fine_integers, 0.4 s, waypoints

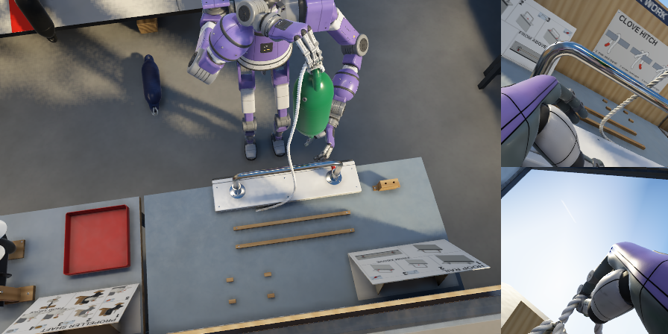R 495 64 837, 66 52 -54, 43 33 84, 0, tips 14 45 123, 22 50 125, 4 42 123, -13 47 122. L 460 140 136, 36 -86 -37, -93 -34 -13, 60, tips 15 -10 124, 21 -84 125, 4 -84 125, -12 -85 121. Base. Camera 1114 -164 1689, -37 2 -93, 13 99 -3
49535,6449,83676,10645,22012,12025,0,1433,4468,12256,2170,4952,12538,434,4218,12252,-1279,4654,12181,46025,13951,13569,17644,-13465,13124,5952,1478,-966,12412,2065,-8390,12525,412,-8445,12544,-1223,-8527,12147,0,0,0

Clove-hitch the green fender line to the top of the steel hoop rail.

49535,6449,83876,10757,21977,11891,2,2219,8374,9753,1756,2154,11002,574,3429,11758,-1277,4703,12174,47088,12806,13169,17634,-13513,13110,5982,1490,-933,12413,2064,-8410,12525,410,-8439,12548,-1229,-8532,12145,-9,33,-1
